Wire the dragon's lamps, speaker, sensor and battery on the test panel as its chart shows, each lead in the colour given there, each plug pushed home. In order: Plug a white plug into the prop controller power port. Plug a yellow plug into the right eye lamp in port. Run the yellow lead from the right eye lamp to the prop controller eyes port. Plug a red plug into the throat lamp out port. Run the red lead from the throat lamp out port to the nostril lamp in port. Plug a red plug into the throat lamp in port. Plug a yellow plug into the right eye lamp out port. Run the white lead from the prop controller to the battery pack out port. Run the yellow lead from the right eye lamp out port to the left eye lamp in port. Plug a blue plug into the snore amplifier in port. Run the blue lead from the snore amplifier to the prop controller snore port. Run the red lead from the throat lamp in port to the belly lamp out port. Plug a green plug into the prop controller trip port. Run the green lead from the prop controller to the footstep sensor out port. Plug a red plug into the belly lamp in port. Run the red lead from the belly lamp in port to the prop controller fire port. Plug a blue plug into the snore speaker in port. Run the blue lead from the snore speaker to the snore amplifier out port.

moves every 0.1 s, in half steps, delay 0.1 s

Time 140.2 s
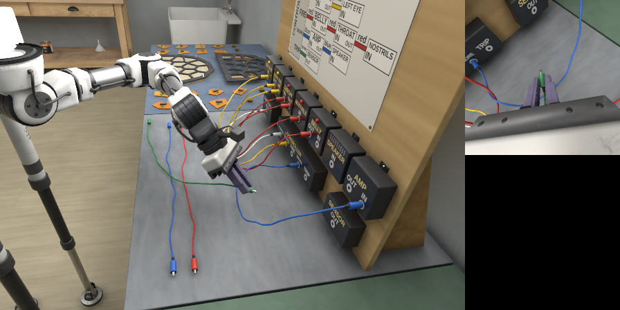C536 R515626388561577480469500405012e435587480

R568512550502462499500e525508480
R568514550502460499500e529502478
R568516550500460500500e531502474
R568516545500462500500e533506470
R563512539500468500500e530504472
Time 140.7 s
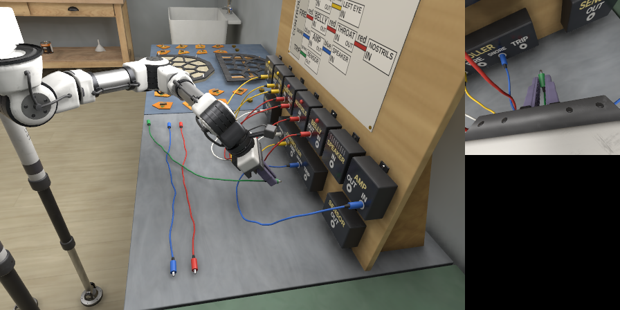C536 R532630401564577502503500400012e442588474

R557510531502474499500e527504474
R543506521502484499500e519500481
R527504509
R513500502
hold
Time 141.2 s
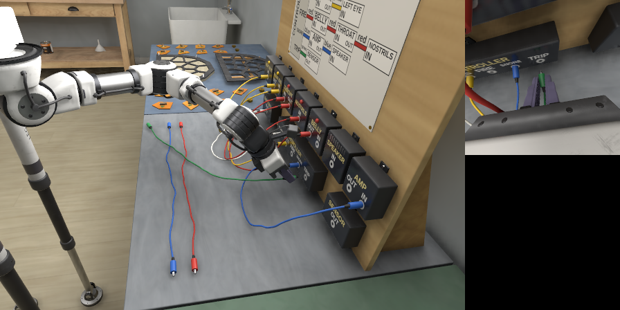C536 R544632406563577513519501402012e448589468

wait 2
R503500501
R509500499
R517500501
R523500503
R523500503
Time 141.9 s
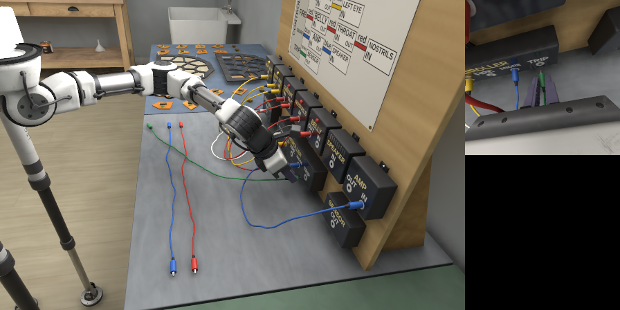C536 R546632406563577513519500402012e449589467

R523500503
R521500504
R522500505499500498500
R522500505
R522500505
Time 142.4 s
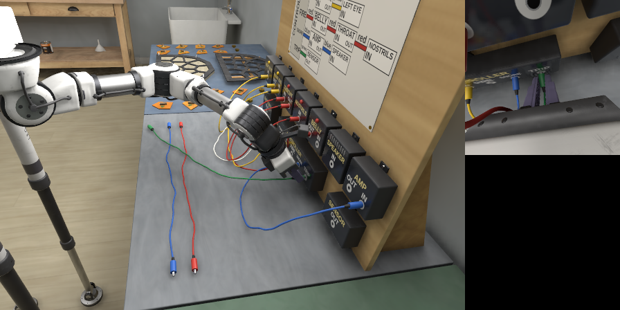C536 R550632407562577512519500402012e451589465

R517500504
hold
hold
R508500502
R504500502500500496510e498496504
